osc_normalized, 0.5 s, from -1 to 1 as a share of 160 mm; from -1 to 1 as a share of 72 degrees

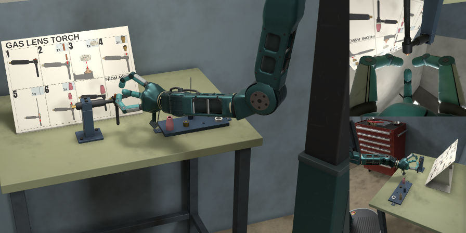R 591 104 1009, 93 36 5, -34 79 50, 22, tips 0 -20 136, 17 10 136, -17 10 136. Base. Camera -682 1144 1771, 62 -63 -46, -72 -70 -2

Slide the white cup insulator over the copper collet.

[-0.056, -0.021, 0.013, 0.000, 0.000, 0.000, 0.70, 0.000, 0.000, 0.000, 0.000, 0.000, 0.000, 0.000, 0.000, 0.000, 0.000, 0.000, 0.000]
